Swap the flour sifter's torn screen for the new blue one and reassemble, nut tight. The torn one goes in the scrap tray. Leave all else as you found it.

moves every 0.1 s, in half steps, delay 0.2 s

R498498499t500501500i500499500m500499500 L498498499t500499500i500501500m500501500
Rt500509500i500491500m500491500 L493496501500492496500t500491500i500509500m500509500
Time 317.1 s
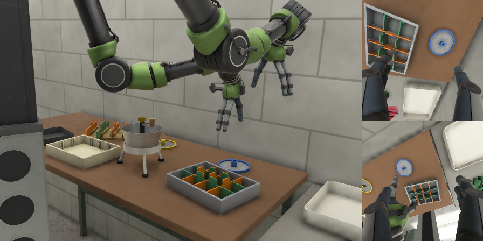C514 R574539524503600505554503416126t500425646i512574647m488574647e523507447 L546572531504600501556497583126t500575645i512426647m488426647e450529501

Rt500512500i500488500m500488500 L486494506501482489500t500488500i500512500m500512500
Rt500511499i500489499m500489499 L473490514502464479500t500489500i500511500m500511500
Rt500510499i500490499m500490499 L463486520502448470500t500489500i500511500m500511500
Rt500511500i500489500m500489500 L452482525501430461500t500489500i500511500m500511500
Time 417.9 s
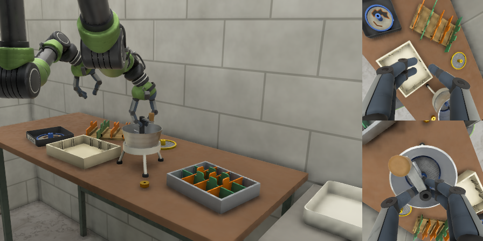C514 R467581550497600497406496467006t500490644i512513645m488512646e453508461 L408560589508592537595481526022t500520645i512481647m488481647e388533480

R501514498
hold
hold
Rt500522488i500479489m500481491
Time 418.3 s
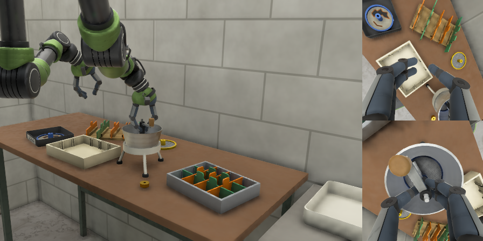C514 R468584550497600498406497467006t500490644i512513645m488512646e453508461 L408560589508592537595481526022t500520645i512481647m488481647e388533480

R499498497t500508497i500492497m500493498
Rt500499500i500501500m500501500
Rt500498500i500502500m500502500
Rt500497500i500502500m500503500
R499496497t500497500i500503500m500503500
R499482497t500490500i500508500m500508500
R499462497t500494500i500507500m500505500
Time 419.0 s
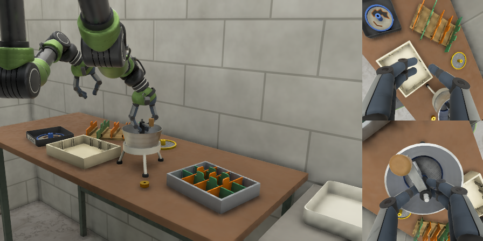C514 R468584550497600497406497467014t500486645i512517646m488516646e453508461 L408560589508592537595481526022t500520645i512481647m488481647e388533480

R500436496t500490500i500509500m500509500
R501416494i500505501
R502404483500498500500
R503404466498496499500t500497500
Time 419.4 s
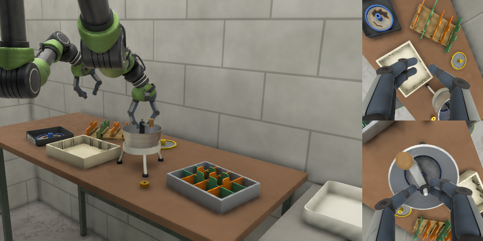C514 R467577550497600498406497467031t500476645i512525646m488524646e453510459 L408560589508592537595481526022t500520645i512481647m488481647e388533480

R509424431498488499500
R513456397499480502500
R518494373499472502500
R518524368499468502500
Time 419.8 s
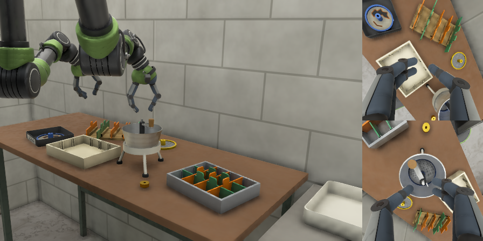C514 R469562543498600497407497463037t500472645i512527647m488527646e454517449 L408560589508592537595481526022t500520645i512481647m488481647e388533480

R517560384499468502500
R513590406499470502500
R509614427499472502500
R509624442499472502500
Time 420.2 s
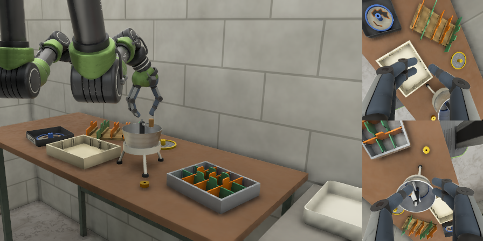C514 R472569520497600497417496445038t500472645i512527647m488527646e455528428 L408560589508592537595481526022t500520645i512481647m488481647e388533480

R508626448499472502500
R507622450499474502500
R505610453499478502500
R506592461501482503500
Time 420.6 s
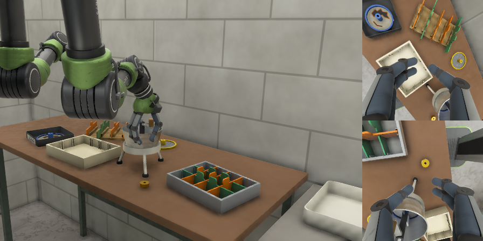C514 R473589512496600495426494433038t500472645i512527647m488527646e455531416 L408560589508592537595481526022t500520645i512481647m488481647e388533480

R503568470502486501500
R502546479502490501500
R502526487
hold
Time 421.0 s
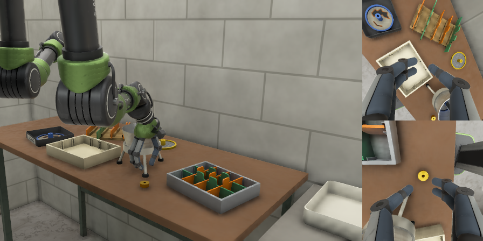C514 R474605505496600495434493425038t500472645i512527647m488527646e455532411 L408560589508592537595481526022t500520645i512481647m488481647e388533480

hold
hold
R498512499
R496528500
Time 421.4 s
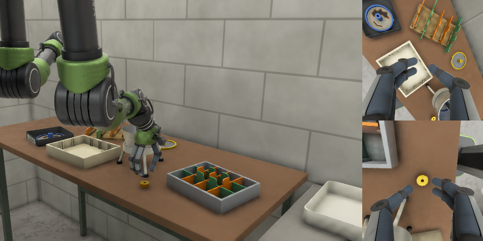C514 R474607505496600495435493425038t500472645i512527647m488527646e455532411 L408560589508592537595481526022t500520645i512481647m488481647e388533480

R496544500
R498548499500498500500t500503501i500495500m500497501
R499544497t500509501m500491501
R500534496t500505500i500495500m500495500
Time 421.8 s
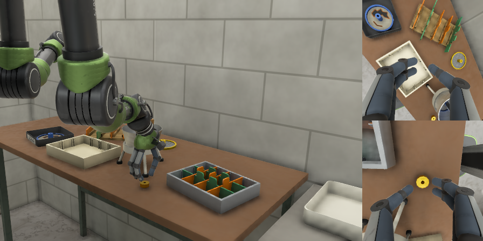C514 R474614505496600495435493424034t500474646i512525647m488526647e455532413 L408560589508592537595481526022t500520645i512481647m488481647e388533480

R499520497t500506500i500495500m500494500
Rt500504499i500496499m500496499
Rt500513496i500491497m500490497
Rt500519491i500485494m500485494
